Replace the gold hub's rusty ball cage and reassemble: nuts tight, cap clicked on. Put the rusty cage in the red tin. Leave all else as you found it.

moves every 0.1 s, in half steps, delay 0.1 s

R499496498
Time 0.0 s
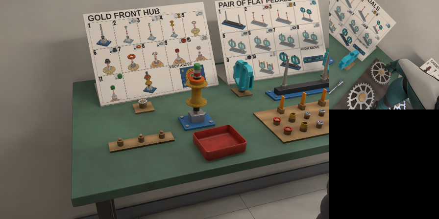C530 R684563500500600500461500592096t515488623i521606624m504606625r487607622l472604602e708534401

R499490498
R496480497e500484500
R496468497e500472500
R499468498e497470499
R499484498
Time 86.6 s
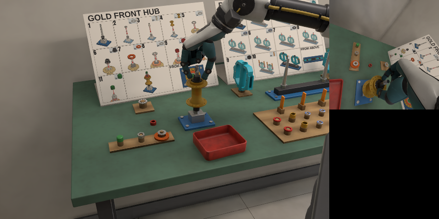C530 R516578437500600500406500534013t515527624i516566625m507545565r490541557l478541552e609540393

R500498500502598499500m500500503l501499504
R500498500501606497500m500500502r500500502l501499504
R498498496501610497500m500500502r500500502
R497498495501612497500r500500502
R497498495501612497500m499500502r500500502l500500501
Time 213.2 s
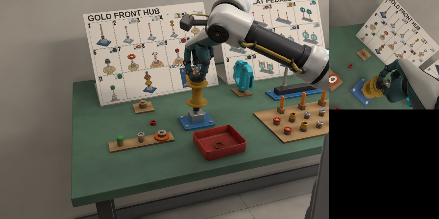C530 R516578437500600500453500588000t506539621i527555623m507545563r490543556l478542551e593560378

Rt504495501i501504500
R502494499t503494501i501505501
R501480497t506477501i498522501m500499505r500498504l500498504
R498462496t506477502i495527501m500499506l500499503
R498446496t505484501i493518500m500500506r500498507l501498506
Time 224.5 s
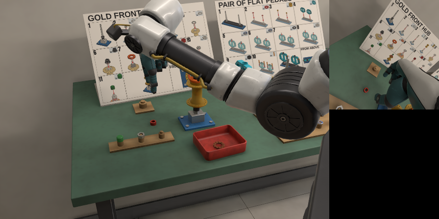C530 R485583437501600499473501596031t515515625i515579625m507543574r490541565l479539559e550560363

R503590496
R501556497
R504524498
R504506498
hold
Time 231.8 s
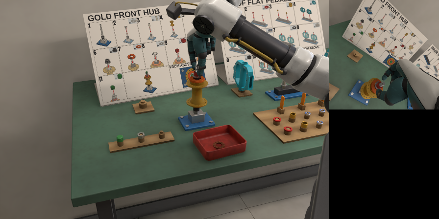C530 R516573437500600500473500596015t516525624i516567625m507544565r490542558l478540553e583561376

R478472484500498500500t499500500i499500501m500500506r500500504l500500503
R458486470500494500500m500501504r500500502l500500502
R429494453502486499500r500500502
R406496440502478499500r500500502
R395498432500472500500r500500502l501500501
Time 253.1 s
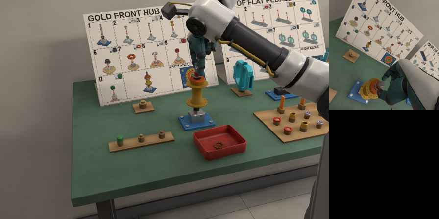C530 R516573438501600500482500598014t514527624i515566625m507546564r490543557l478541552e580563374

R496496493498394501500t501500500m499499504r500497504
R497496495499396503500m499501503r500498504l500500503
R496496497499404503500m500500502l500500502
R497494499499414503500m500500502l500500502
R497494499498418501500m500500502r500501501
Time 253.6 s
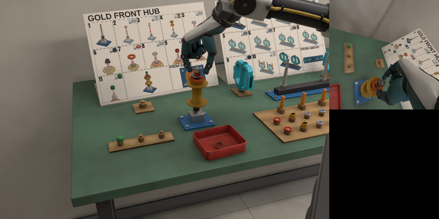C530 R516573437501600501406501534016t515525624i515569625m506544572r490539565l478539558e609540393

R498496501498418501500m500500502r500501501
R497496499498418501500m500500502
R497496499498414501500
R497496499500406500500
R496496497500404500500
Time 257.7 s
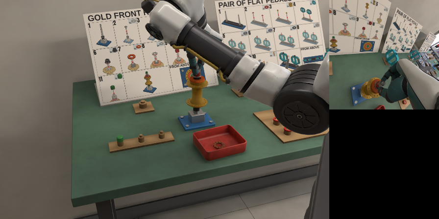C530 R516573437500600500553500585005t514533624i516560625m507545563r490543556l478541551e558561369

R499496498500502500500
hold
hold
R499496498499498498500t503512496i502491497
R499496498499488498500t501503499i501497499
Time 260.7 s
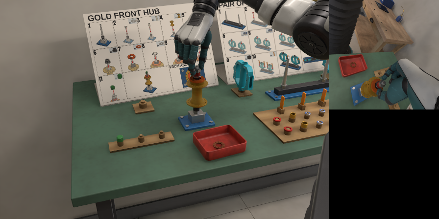C530 R516573437500600500445500416014t515526624i515568625m507543573r490540566l479539560e574538398

hold
Rt500503500i500496500
Rt500503500i500502500
Rt500503500
R501496497500502500500t500504500
R501496497500510500500t501504499i501493498l500500499
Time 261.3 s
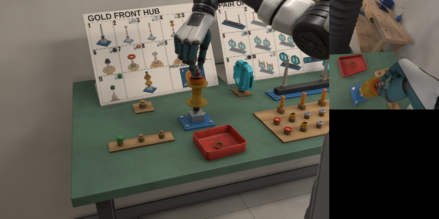C530 R516573437500600500445500416007t515532624i515563626m507544574r490540566l479539560e574538398

R501496497500524500500t501510497i502486496m500500497r500500497l500500497
R501496497500548500500
R503498496500572500500t501510496i502487496m500500497r500500497
R504496498500586500500t501512496i502486496m500500497r500500497l501501498
R504496498501588502500t501514495i502485495m500500497l501501498
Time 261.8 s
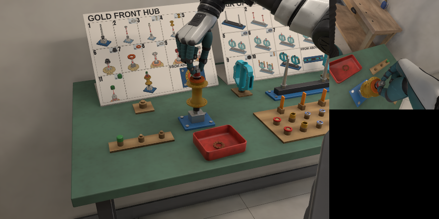C530 R516573437501600500420501440004t515534624i516561625m507544571r490540563l479539557e587539398

R501498497501588502500i502484494m500500497r500500497l501501498
R501498497501586502500m500500497r500500497l500500498
R501496497501586502500m500500497l500500498
R500496496500584500500i503484495m500500497r500501497l500500498
R498496496500584500500
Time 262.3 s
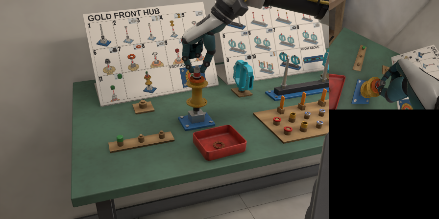C530 R516573437500600500401500517003t515534623i515561625m507544566r490540559l479540553e610535397

R499496498502590499500m500501498l500501498
R499496498502598499500
R499498498502606499500r500501499
R499498498502610499500
R499498498501612497500
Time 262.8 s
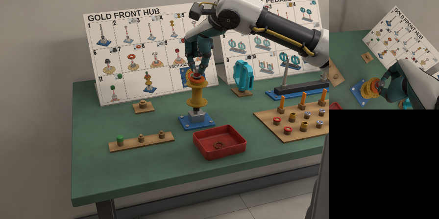C530 R516573437499600500448500586004t515533624i517560625m507545563r490541557l478541551e595556382

R499498498498614496500t502516495i501486495m500500499r499502499
R498496496498608496500
R498496496501590497500
R500496496501566497500
R501496497501534497500
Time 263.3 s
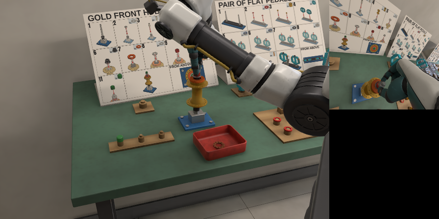C530 R516573437499600500541501591005t514533624i516560625m507545562r490543556l478541551e561562369

R501496497501512497500
hold
hold
R499496498500498500500t502512497i501491497
R499496498500490500500t501503499i501497499
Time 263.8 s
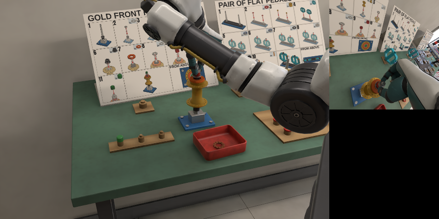C530 R516573437500600500555500584005t514533624i516560625m507545562r490543556l478541551e557560369

R501496497500452500500t500499500i500501500
R502498499500410500500t500497500i500503500
R502498499500390500500t500495500i500506500m500500501
R502496499500388500500t500495500i499506500m500500502r500499502l501498503
R501494497501390502500t500496500m499499507r500498506l501498505
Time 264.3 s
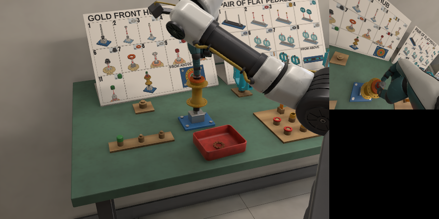C530 R516574438501600500503500600011t515528624i516563625m507545563r490543556l478541551e572564371

R500496496499390503500t500498500m499499508r500499504l500499504
R498496492498392501500t501500500i500501500r500499506l500500502
R496496493498396501500t500501500m500501504r500499505l500500502
R495496496498404501500m500500502
R496496497499414503500m500500502
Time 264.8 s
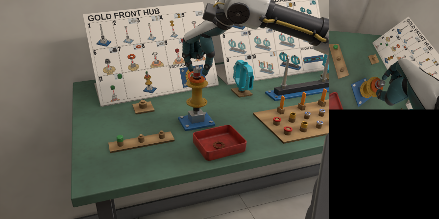C530 R517573437501600501422501563016t515525624i515568625m506544571r490541562l478540555e607544391

R497496499499420503500m500500502r500500501l501500502
R498496501498420501500m500500502
R498496501498418501500
R499496498498416501500l500500501
R499496498500408500500
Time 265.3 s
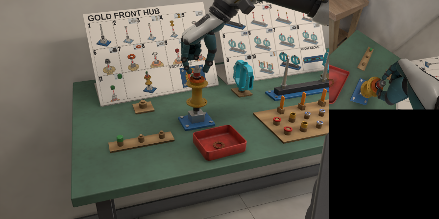C530 R516573438500600501402500481015t515526624i515568625m506544574r490540566l479539558e603536398

R498496496500404500500
R497496495500418500500
R497496495499440498500
R500496496501466497500
R503496496
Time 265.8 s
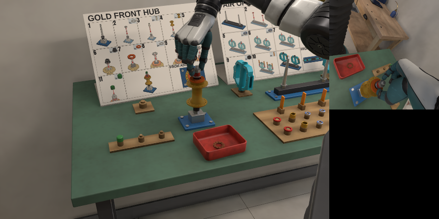C530 R516573437499600500441499419015t515526624i515568625m506543574r490540566l478539559e576538398

hold
hold
hold
hold
Rt500504500i500490500
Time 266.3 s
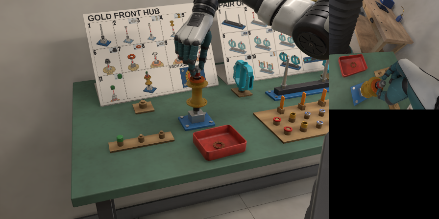C530 R516573437500600500445500416015t515526624i515568625m506543574r490540566l478539559e574538398

hold
Rt500504500i500495500
Rt500504500i500500499
hold
R502496499500502500500t500504500
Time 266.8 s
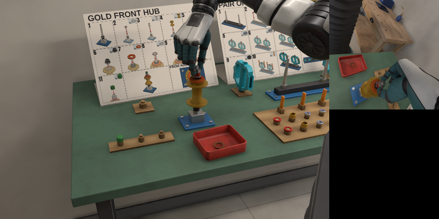C530 R516573437500600500445500417007t515531624i515562626m506544574r490540566l478539559e574538398

R501496497500510500500t500502500i500497500
R501496497500524500500t501507498i502491498m500500498r500500498l501500499
R503496496500548500500t501512496i502486496m500500497r500500497l501500497
R503496496500572500500t501514495i502484495m500500497
R504496498501584502500t501514495i502484494m500500497r500500497l501500497
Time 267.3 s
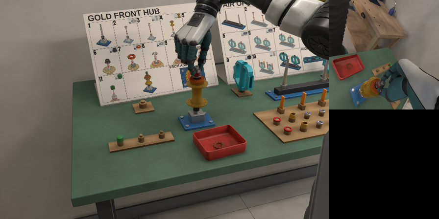C530 R516573437500600500430500429004t515534624i516562625m506544573r490540564l479539558e581539398

R504496498501590502500t502514495m500500497r500500497
R503496496501590502500m500500497l501501498
R501496497500586500500m500500497r500500497l500500498
R500496496501582502500
R498496496501584502500t501512496m500500497r500501497l500500498
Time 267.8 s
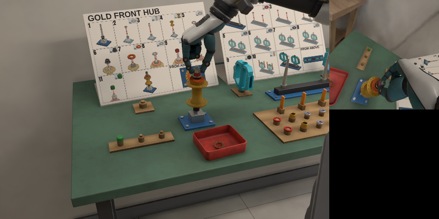C530 R516574438501600500400501500003t515535623i515562625m506544568r490540560l479540554e607535397

R500496496501586502500
R498496496500590500500m500500497r500501498
R499496498502596499500m500500497r500501498l500501499
R499496498502604499500
R499496498501610497500
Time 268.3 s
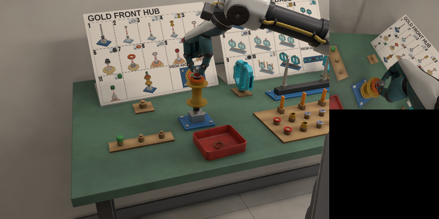C530 R516574437499600500432500574004t516534624i516561625m507544564r490541557l479540552e602551386

R499496498501614497500t501515495m500501499r499502499l500501499
R498496496501614497500
R498496496501608497500
R498496496501590497500
R499496498501566497500
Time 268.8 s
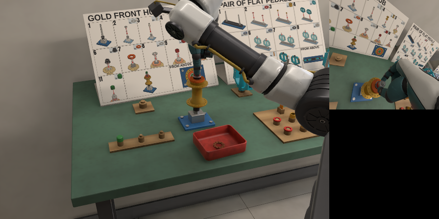C530 R516574437499600500518500598005t515533624i516560624m507545562r490543556l478542551e566563369

R501496497499534498500
hold
hold
Rt504515495i502488496
Rt502507498i501494498
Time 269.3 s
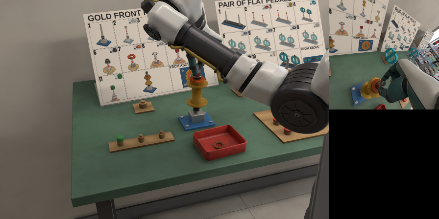C530 R516574437500600500555500584005t514533624i516560624m507545562r489543556l478542551e557561369

R499496498500490500500t499500500i500501500
R499496498500450500500t500498500i500502500
R502496499500410500500t500496500i500504500
R504496498500392500500t500496500
R504496498501388502500i500502500
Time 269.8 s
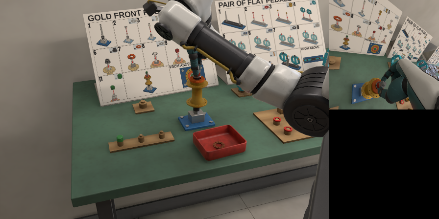C530 R516574437500600499523500597009t514530624i516562625m507545562r489543556l478542551e566563369

R501496497501388502500
R497496495500390500500t500499500m500499502r500499501l500499501
R496496493498392501500t501499500i500502500m500499506r500499502l501497503
R496496493498396501500r500498506l500499504
R497496495499404503500t501499500i499503500m500500505r500499504l501499503
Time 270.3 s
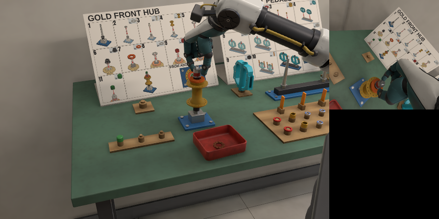C530 R517574438502600501429501571013t514527624i516565625m507544564r490542557l478540552e602550387

R496496497497414504500r500499507l501500505
R497496499498420501500m500500502
R498496501498428501500i500500501m500500502r500499504l500500504
R497496499498440501500l500500502
R498496496499454503500m499500502
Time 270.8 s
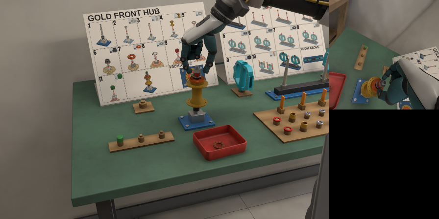C530 R516574437501600501400501500015t515526624i515568625m507544570r490541565l479539558e607535397

R498496496499468503500m499500502
R501496497500482500500m500500502
Rm500500502
Rm500500502
R499496498
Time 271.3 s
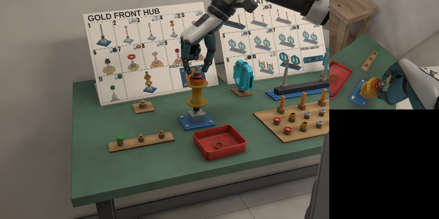C530 R516573437500600500403500474015t515526624i515568626m506544573r490540566l478539559e601536398

hold
Rt500504501i500494500
hold
Rt500505500i500493500
Rt500506500i500495500
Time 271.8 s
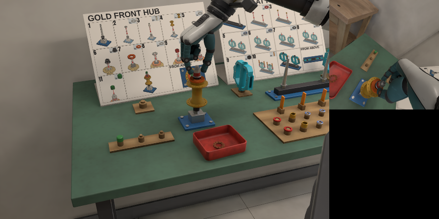C530 R516573437500600500403500474010t515529625i515564626m506544574r490540566l478539559e601537398

Rt501507498i501493498
Rt502514495i503485494m500500497r500501498l501500498
R501498497500502500500t502514495i503485494r500500497
R501498497500506500500t502517494i503482493m500500497l501500497
R501496497500512500500t502522492i503478491m500500497r500500497
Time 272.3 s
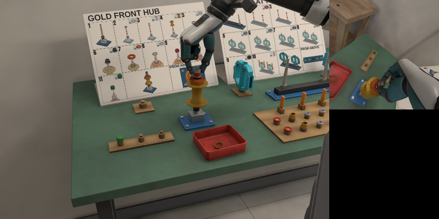C530 R516574437500600500403500475004t515533624i516560625m506544571r490540564l479539557e601537398

R501496497500522500500t502523491m500500497r500500497l501500498
R501496497500534500500t503524491i505476490m500500497l500500498
R501496497500548500500m500500497r500500497l500500498
R501496497502560499500m500500497l500500498
R501496497502562499500t505525490i505475489m500500497r500501497l500501498
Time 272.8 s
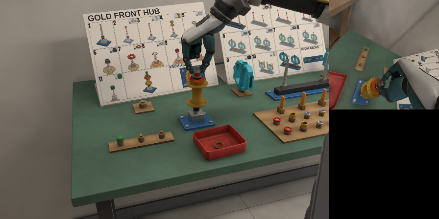C530 R516573437500600500400500507003t514534624i516560625m506544567r490540560l479539554e607535397

R501496497500560500500
R501496497500562500500t505524490i505476489m500500497r500501498l500501498
R501496497500562500500
R501496497500560500500t505523491i504477490m500501498r500501499l500501499
R501496497502560499500
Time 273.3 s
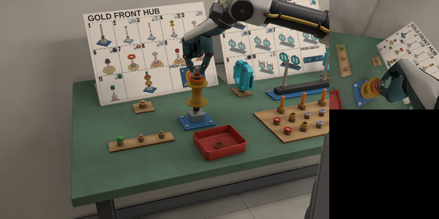C530 R516573437500600500416500555003t513534624i516560625m506544563r490541557l478541551e608543391

R501496497502562499500
R498496496500560500500t506522491r500502499
R497496495499560498500t508522491i497477489
R497496495501558497500
R498496496501536497500t512520492i498478490
